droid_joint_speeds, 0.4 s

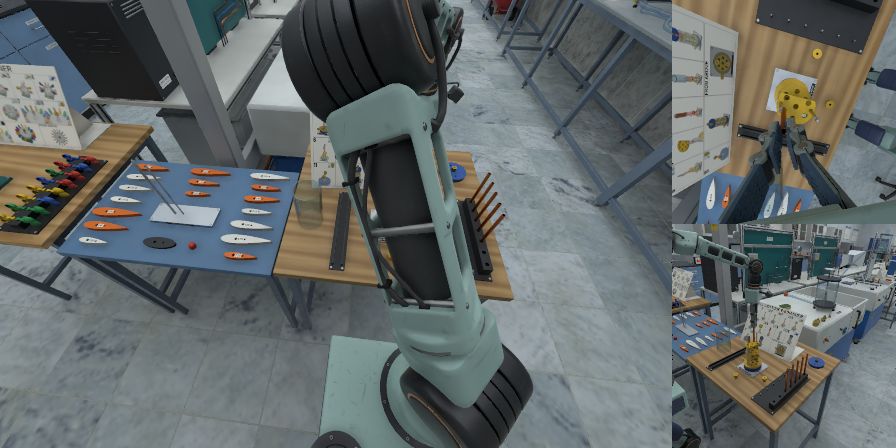R joints -47 38 -64 93 35 73 37, 529 36 267, -1 0 -100, -86 -50 1, 8. Torso joints 378. Base. Camera -7 144 705, 58 7 -81, 12 -99 0

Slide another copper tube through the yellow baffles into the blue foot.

[0.07, 0.15, 0.14, 0.16, 0.16, -0.26, -0.11, 1.00, -0.002, 0.000, 0.000, 0.000]
